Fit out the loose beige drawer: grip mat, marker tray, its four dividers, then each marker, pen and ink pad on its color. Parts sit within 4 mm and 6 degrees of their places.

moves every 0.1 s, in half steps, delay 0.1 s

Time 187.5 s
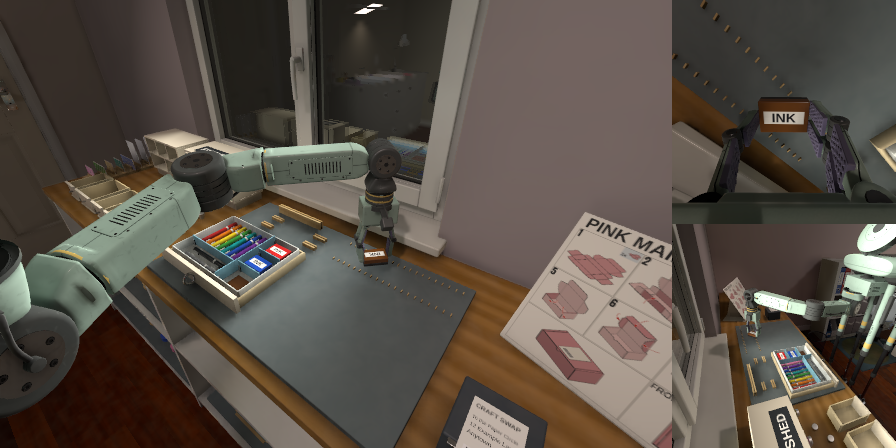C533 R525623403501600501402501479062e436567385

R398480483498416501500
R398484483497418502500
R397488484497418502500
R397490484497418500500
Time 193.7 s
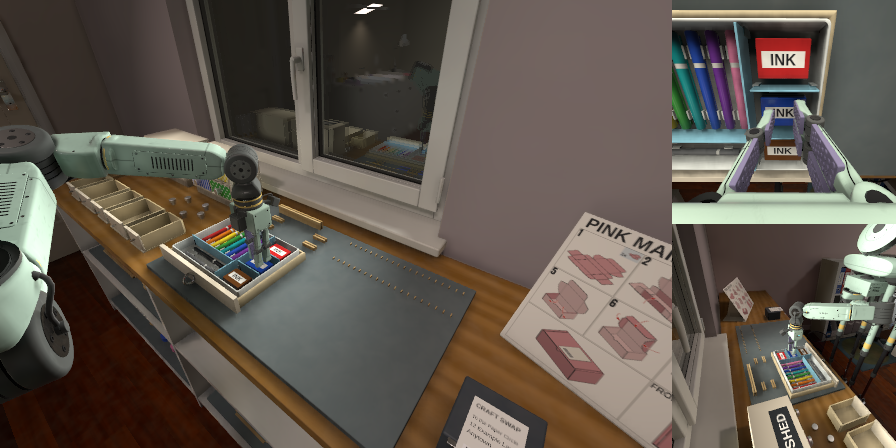C533 R453626403500600500579500439024e367553376

R500478500
hold
hold
hold
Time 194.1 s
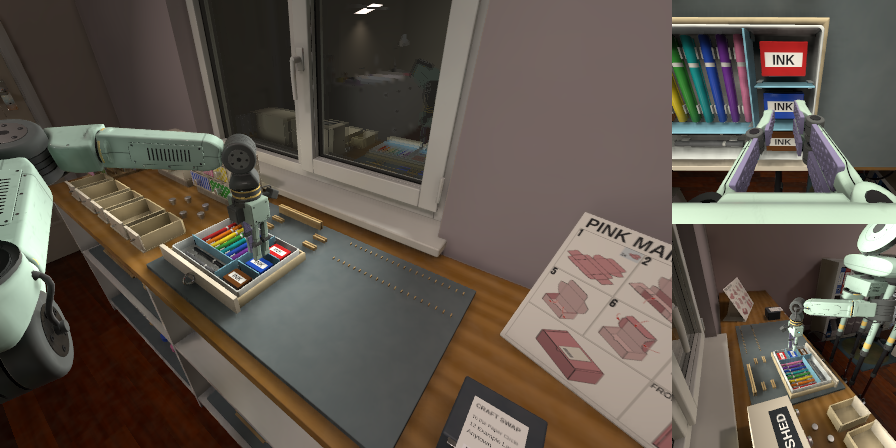C533 R453622403500600500579500439024e367551375

R495480504500500500540
R488458507500500500540e489494493
R480436513500500500540e484510495
R475428514500498500540e481506492
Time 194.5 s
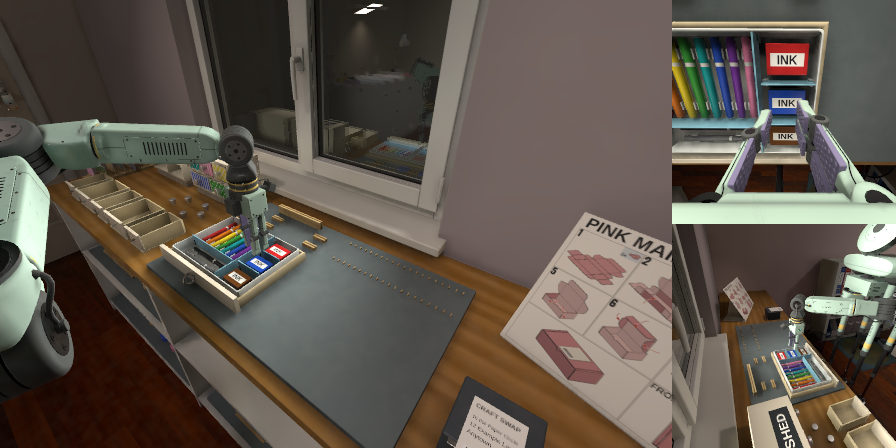C533 R451616403500600500579500438035e366550375

R475436514500498500540e486492488
R480452510500500500540
R488476507498500501540
R495494504498500501540
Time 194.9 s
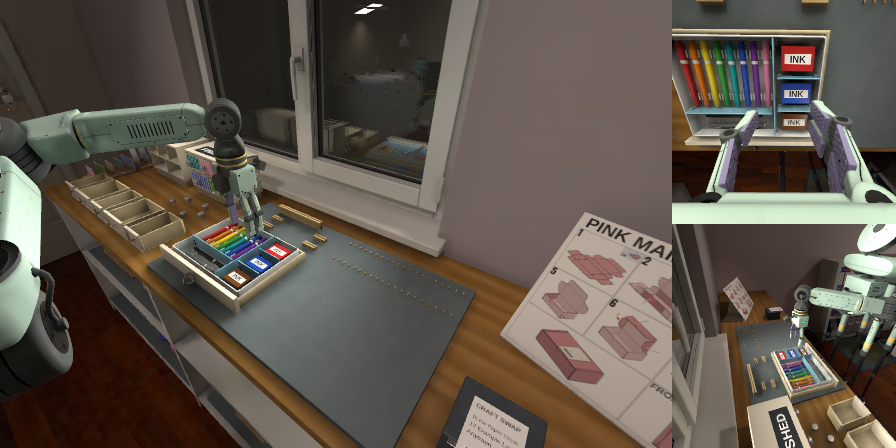C533 R447604406501600500579500439070e363550373

R501500502501500502540
R500500500501500502537
R500500500500500500500
hold
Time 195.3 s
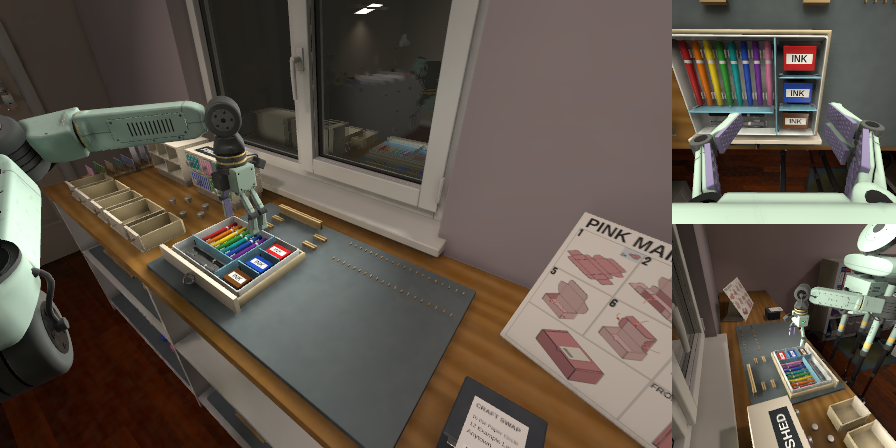C533 R446603406500600500579501439105e363549372

hold
hold
hold
hold
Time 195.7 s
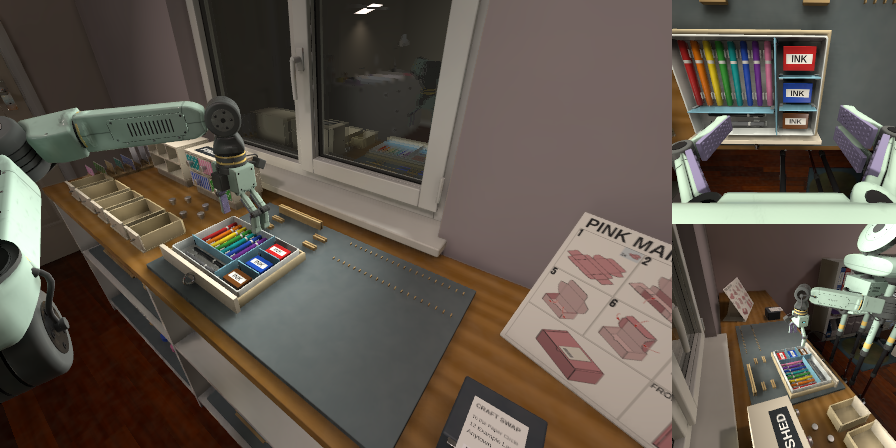C533 R446604406500600500579500439120e363549372

hold
hold
hold
hold
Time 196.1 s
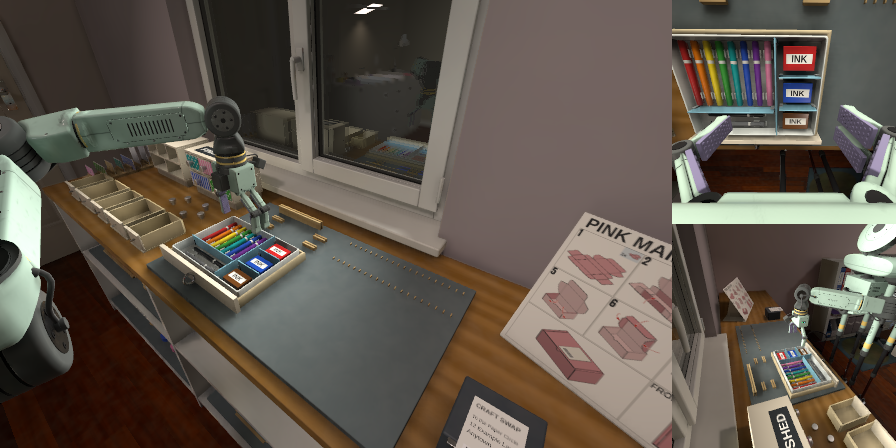C533 R446604406500600500579500439120e363549372

hold
hold
hold
hold
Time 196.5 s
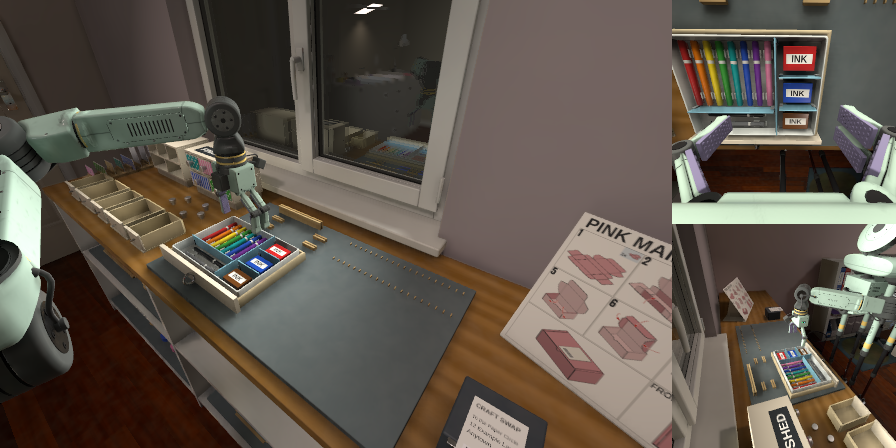C533 R446604406500600500579500439120e363549372

done
